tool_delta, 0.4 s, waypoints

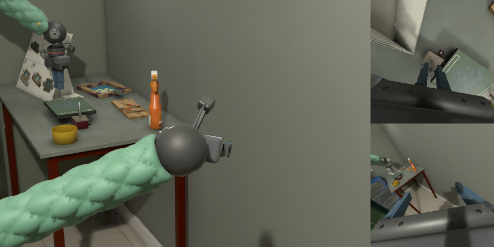R 24 396 1085, 16 27 95, 97 13 -20, 110. L -498 552 2156, 0 100 -1, 71 -1 -70, 19. Base. Camera 639, 0 31 95, 100 1 0

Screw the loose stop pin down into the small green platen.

R500500500500500500500 L500500500501500556481 B500500500
